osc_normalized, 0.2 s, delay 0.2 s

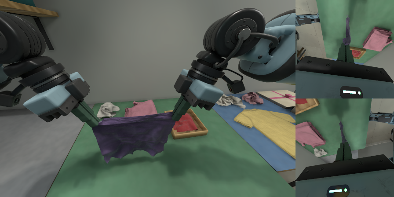R 425 -113 297, 0 33 -94, -100 1 1, 2. L 425 121 298, 1 -34 -94, 100 1 0, 2. Base. Head -6 34. Camera 223 -9 503, 82 -8 -57, -10 -99 0

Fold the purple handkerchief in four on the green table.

[0.043, -0.001, -0.131, -0.001, 0.040, -0.002, 1.00, 0.041, 0.003, -0.130, 0.001, 0.038, 0.001, 0.97, 0.000, 0.000, 0.000, 0.000, 0.000]
